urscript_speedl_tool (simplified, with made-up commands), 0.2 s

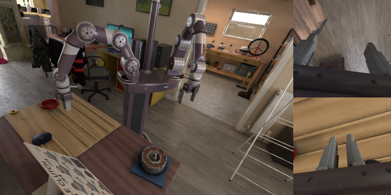R -421 564 696, 1 100 -1, 77 -1 -64, 20. L 324 426 739, 0 100 0, 89 0 46, 94. Base. Camera 665, 8 51 86, 99 -15 0

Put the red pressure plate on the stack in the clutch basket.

right: speedl(in_tool([-0.038, -0.233, 0.016, 0.00, 0.02, -0.15]), a=5)
right: rq_move(200)
left: speedl(in_tool([0.000, 0.000, 0.000, 0.00, 0.00, 0.00]), a=5)
left: rq_move(0)
set_base([0.000, 0.000, 0.00])
